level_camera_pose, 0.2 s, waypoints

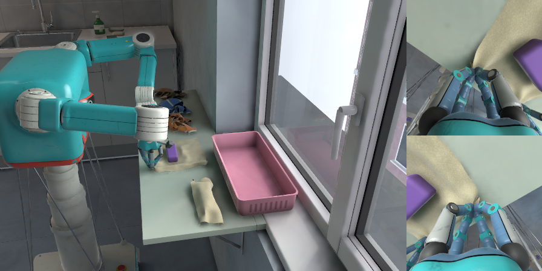R -201 744 1180, 0 100 -1, -96 -1 -28, 0, tips 0 -9 122, 8 0 122, 0 4 126, -6 0 125. L -233 743 1337, -2 100 0, 99 2 17, 1, tips 0 9 125, 5 0 124, 0 -6 125, -8 0 124. Base. Camera 768, 0 47 88, 100 1 0
R450686545500600499404499472000t500500500i500500500m500500500r500500500 L442686584498600500599502517001t500500500i500500500m500500500r500500500 B500500500

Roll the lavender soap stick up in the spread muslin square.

R447684544t500520487i473500478m500463469r534500470 L439684584498600500599502517000t500473481i468500473m500534470r533500473
